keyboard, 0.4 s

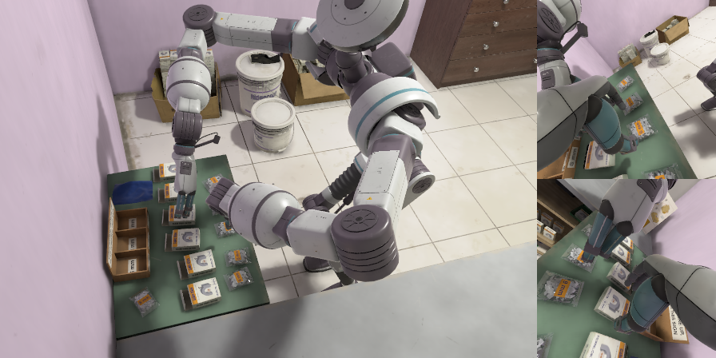R -240 1155 933, -23 97 -1, 9 1 -100, 77, tips 21 9 153, 30 106 155, 5 107 154. L -103 1153 883, -1 100 0, 32 0 -95, 43, tips 22 -15 151, 22 -101 151, 8 -54 93. Base. Camera 2036, 2 74 67, 100 -3 0

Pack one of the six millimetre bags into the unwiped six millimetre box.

L> f9 s1 z2 thumb 3 1 0
